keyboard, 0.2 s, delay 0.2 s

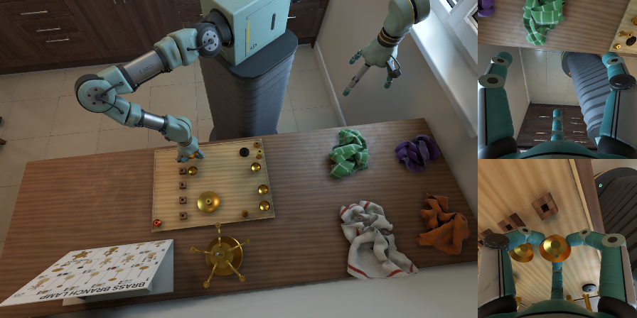R -233 963 433, 0 100 0, 77 0 64, 35, tips 0 -29 132, 20 11 132, -21 12 133. L 401 614 553, 0 100 0, -75 0 -66, 142, tips 0 82 147, 71 -41 147, -71 -41 147. Base. Camera 1010, -2 92 39, 100 2 0

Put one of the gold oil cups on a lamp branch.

R> d9 r34 s21 x15
